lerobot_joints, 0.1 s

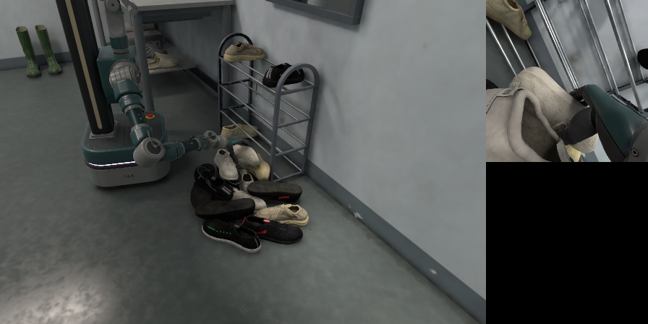R joints 15 55 -43 104 -7 -26 35, 567 -226 153, 56 -18 -81, 73 56 38, 83, tips 26 -4 125, 20 103 125, 3 85 126, -14 82 123, -31 84 110. Torso joints 51. Base. Camera 213 -1562 1057, 21 80 -57, 97 -24 2
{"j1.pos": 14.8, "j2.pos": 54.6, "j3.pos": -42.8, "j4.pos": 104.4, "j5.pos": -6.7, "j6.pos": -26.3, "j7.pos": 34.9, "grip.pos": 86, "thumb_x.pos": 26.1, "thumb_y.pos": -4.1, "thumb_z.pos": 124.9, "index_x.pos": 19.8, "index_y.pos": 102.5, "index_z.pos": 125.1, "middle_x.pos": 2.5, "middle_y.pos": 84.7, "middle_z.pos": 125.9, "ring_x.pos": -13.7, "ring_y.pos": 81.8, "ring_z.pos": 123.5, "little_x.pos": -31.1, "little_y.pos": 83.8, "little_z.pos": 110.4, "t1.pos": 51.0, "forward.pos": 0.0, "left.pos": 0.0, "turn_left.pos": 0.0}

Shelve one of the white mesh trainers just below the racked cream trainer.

{"j1.pos": 15.1, "j2.pos": 54.8, "j3.pos": -43.1, "j4.pos": 104.3, "j5.pos": -5.7, "j6.pos": -26.8, "j7.pos": 35.0, "grip.pos": 71, "thumb_x.pos": 17.5, "thumb_y.pos": 38.5, "thumb_z.pos": 124.0, "index_x.pos": 21.6, "index_y.pos": 97.7, "index_z.pos": 127.0, "middle_x.pos": 3.4, "middle_y.pos": 69.1, "middle_z.pos": 122.4, "ring_x.pos": -11.1, "ring_y.pos": 65.8, "ring_z.pos": 120.7, "little_x.pos": -28.7, "little_y.pos": 74.9, "little_z.pos": 111.3, "t1.pos": 50.9, "forward.pos": 0.0, "left.pos": -0.1, "turn_left.pos": 0.0}
